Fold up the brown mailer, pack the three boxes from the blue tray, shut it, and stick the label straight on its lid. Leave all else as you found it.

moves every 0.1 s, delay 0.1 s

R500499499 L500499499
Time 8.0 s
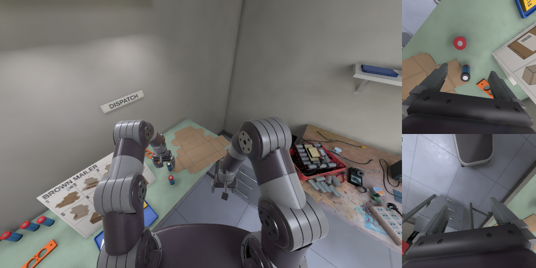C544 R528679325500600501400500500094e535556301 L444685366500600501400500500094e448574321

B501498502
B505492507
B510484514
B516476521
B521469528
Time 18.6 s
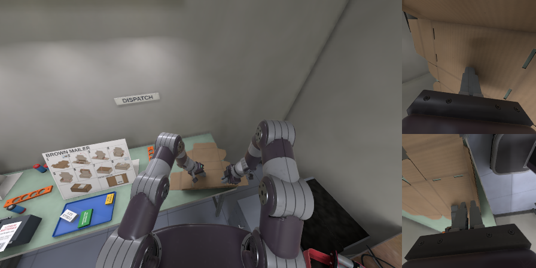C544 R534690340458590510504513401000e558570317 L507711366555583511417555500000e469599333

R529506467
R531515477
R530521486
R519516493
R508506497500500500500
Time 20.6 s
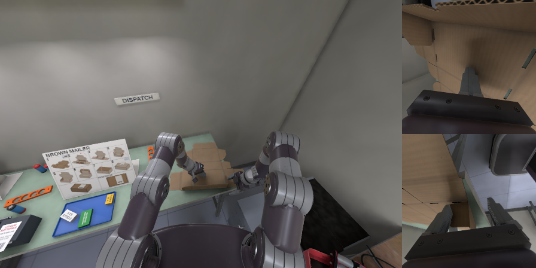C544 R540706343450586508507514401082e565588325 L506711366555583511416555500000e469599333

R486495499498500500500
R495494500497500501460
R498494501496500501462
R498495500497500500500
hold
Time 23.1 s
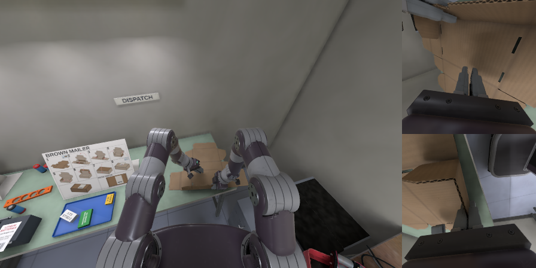C544 R518705342463592507507511401007e542583324 L497701369559580512420560499010e457593333

R501494499499500506500 L457494515501497488508
R502494499499500506500 L457495515501497488500
R502495499500500505500 L457495515501497489514
R501497499 L457495516501497489500
L457495516501497488506
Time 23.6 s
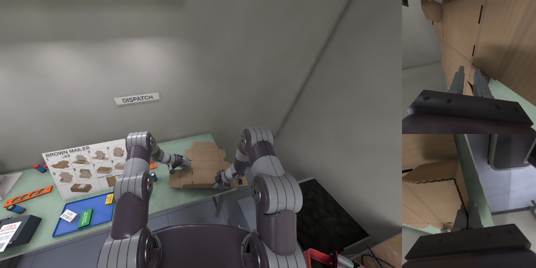C544 R519702341454589507506511401007e546583324 L474698377574566517434575497024e436602333

L456495516501497488500
L466496512501498491500
L483497505
L497498501
hold
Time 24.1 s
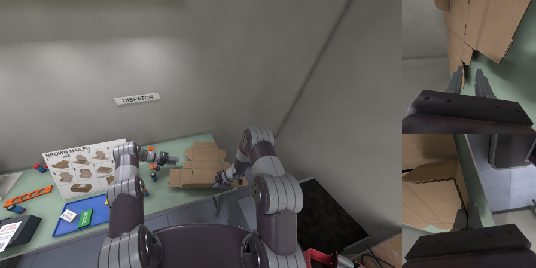C544 R519702342454589507506511401007e547583324 L458697383582554519446584496030e425611331

hold
hold
hold
hold
L502498499
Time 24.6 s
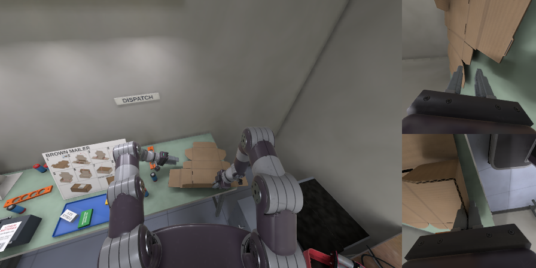C544 R519702342454589507506511401007e546583324 L458697383582554520445584496030e425611331

hold
L501499499
hold
L502501499
L510508501
L518515503
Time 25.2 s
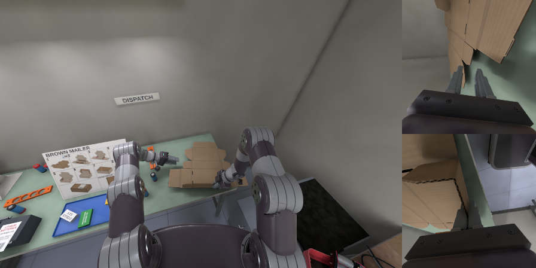C544 R519702342454589507506511401007e546583324 L459697383582554520445584496030e425611331

L524515503
L526510502
L528505502
L527502501
L526501500
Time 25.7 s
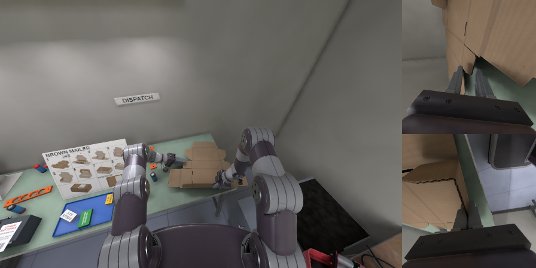C544 R519702342454589507506511401007e546583324 L472703385582554520445584496030e434616334

L525502500500500500497
R499499499500499501500 L524502500
L524503499
R498499500 L523504499
L520503499501501500497
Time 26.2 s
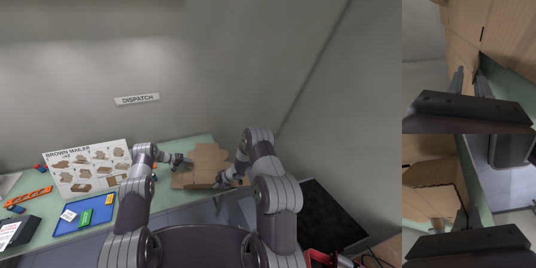C544 R519702341455589507505510401007e546583324 L484705386582555519445583496028e442616336

R498501499500498499500 L512500499506504500500
R496502499501497498500 L506497497511509501497
R496503499501497498500 L502496495514511502500
R497503499501497498500 L501496494515512502500
R497503499501497497500 L502497493515512502500
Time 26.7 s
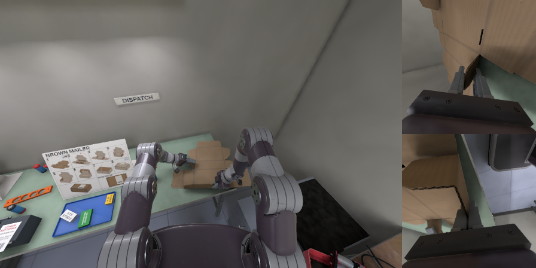C544 R519704341458590508504510401007e545583324 L487705386582555519443580516024e444616336

R497504499501497496500 L502498492514512502500
R497504500501497496500 L502499491514513502500
R497504501501497496500 L502500489515513502500
R496504501501497495500 L503501488515513502500
R496504501501497495500 L503501488514513502496
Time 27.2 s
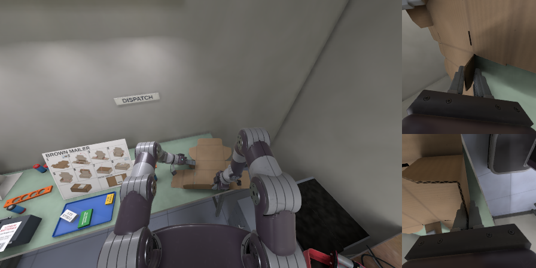C544 R519705341462592507505510401009e542584324 L487704383582555517444568547025e443614336

L503501488514514502500
L503501487514514501500
L503502487514514501500
L503502487515514501495
L503501487515514501500
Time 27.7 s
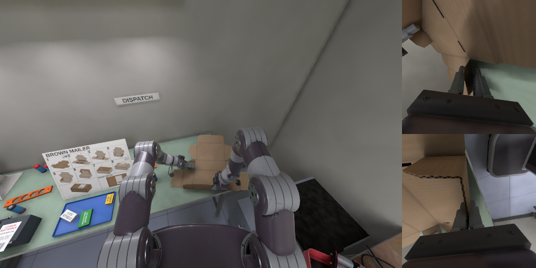C544 R519706340465593506505509401009e541584324 L486705380582555515453550573021e442613336

L504500487514514501500
L504500487514514501500
L504500487514514501494
L504501488514514501500
L504501488515515501500
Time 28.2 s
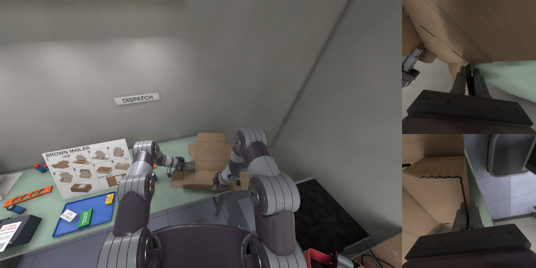C544 R519706340465593507505509401009e541584324 L486705377583555514467526591018e442612335

L504501488515515501500
L504501489513514501491
L504501494509510501491
L504502498505507501495
L504501499502504501495
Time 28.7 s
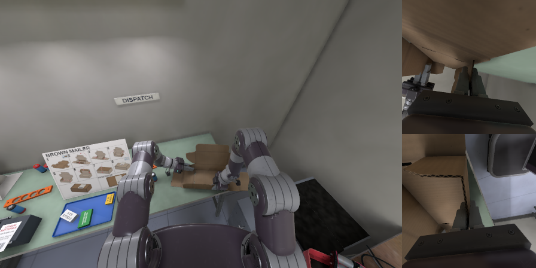C544 R519706341465594507505509401009e540584324 L486705375583554512483504599008e442613335

L505502496500503500500
L504503495
L504506495
L504508495
L504508495
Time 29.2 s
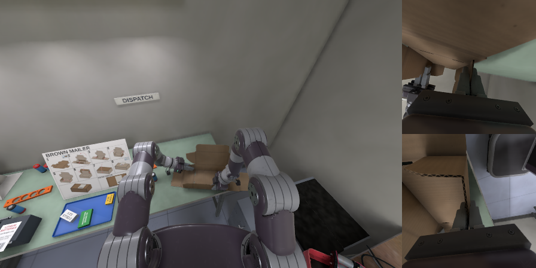C544 R519706341465594506505509401009e540584324 L486707376583554511485503599007e442615335

L504506494
hold
hold
R497499503502498501513
R499494503502500501500
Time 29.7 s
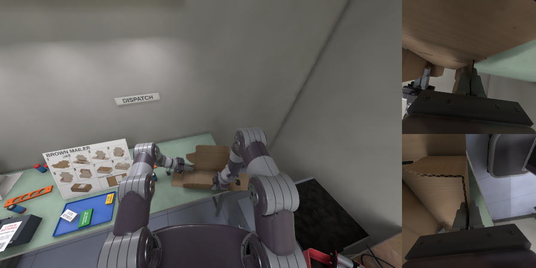C544 R519706341466594507505509401009e540584324 L486707376583554511485502599007e441616336

R506478500500509502500
R515462498498521504495
R525459500496528507500
R533466504495528509492
R540480511495526511500
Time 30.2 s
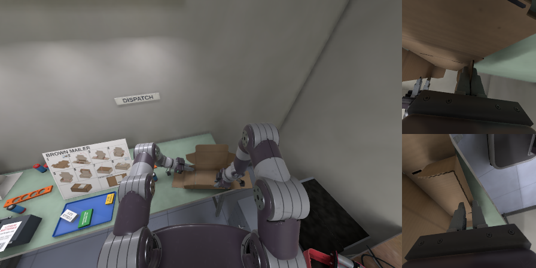C544 R525692342462591515475506403010e550571318 L487707376584553511486503599007e442616336

R545492517494524512496
R548498519494523512500
R548500520494522512495
R545506522493523513500
R541514524492523514500
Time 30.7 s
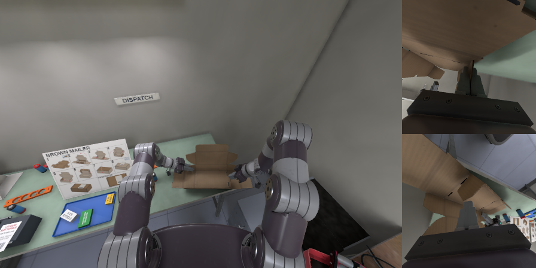C544 R548689351451584523439487422000e572575319 L486707375584554510486503599007e442616336

R537520526491523514500
R533523528490523515500
R524521534489525516500
R513516540488526518500
R501512542487525518500
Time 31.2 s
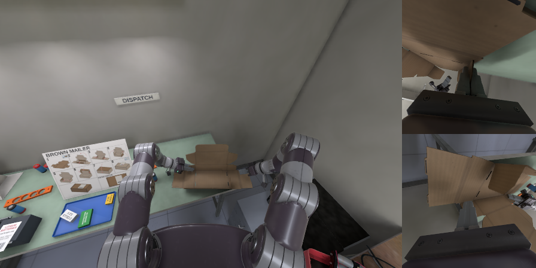C544 R563698364442576529422458453000e584591323 L486707375584554510486503599007e441616335

R491510539488523518500
R480510526490519515500
R473511509493514512500
R477508489496509506500
R485503472498505502500
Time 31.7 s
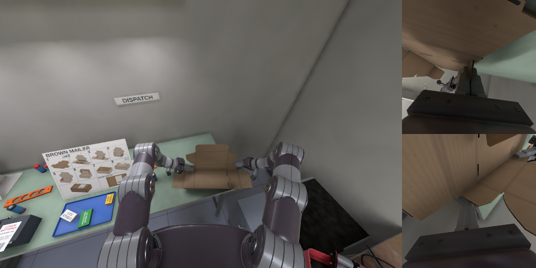C544 R557705379434565538429430494000e582606328 L486707375584554510486503599007e442616335

R486502464499503500500
R485501465500502498500
R479502471500502496500
R471502479499503495500
R466503490499503496500
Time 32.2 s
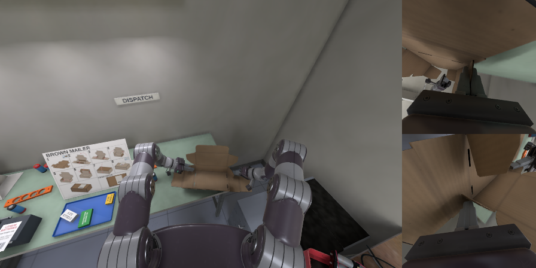C544 R549706364438566541427432499000e579599327 L486707375583554510486503599007e442616336

R465503501499503497500
R469502512500503498500
R474501519500502500500
R485500515
R495498505500501499500
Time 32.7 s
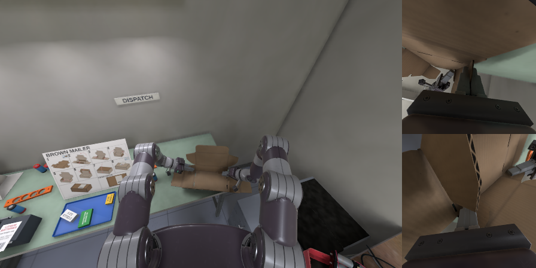C544 R534707367442569543425434504000e565599331 L487707375584554510486503599007e442616336

R502492496502501494500
R504487492503502488500
R504484490503502485500
R504483489502502484510
R505483489503502484509
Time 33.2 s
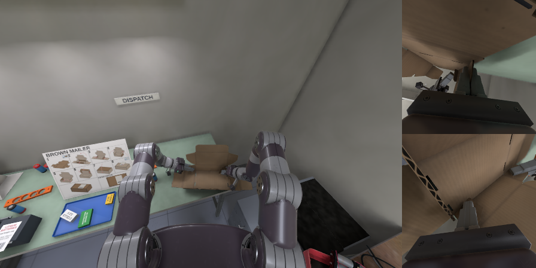C544 R535702365456576548415448504000e559588328 L486707375584554510486503599007e442616336

R506484489504502484516
R507484489505502485500
R508484489505502485520
R508485489506502485500
R508486490505502486500
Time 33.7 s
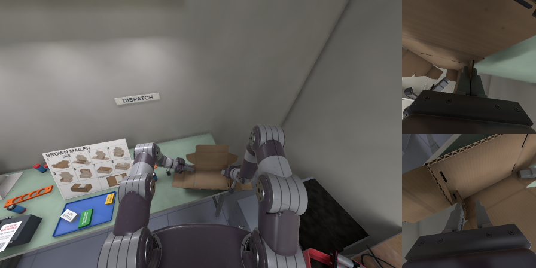C544 R539694360479580556404472504030e550578322 L487707375584554510486503599007e442616336

R505491493503502491500
R502496497
hold
hold
R501500499501500499516
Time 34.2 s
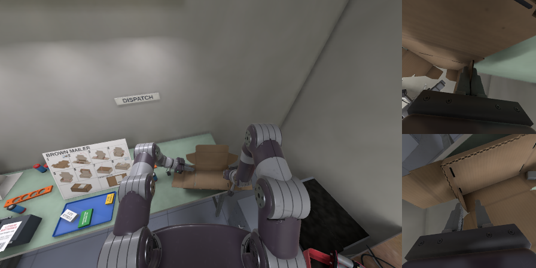C544 R540691358489580559402482505030e547576320 L486707375584554510486503599007e442616336

R505500496504499494500
R508502493507498488516
R509511492507498487500
R507522494505499490500
R504530498503500494500
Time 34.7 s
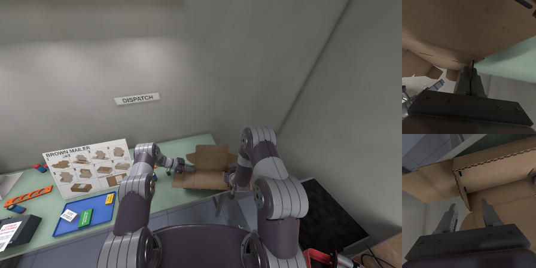C544 R543694355499575566400497502054e543584323 L487707375584554510486503599007e442616336

R501532501
R500527500
R500519501
R501512504
R501508508500500500496
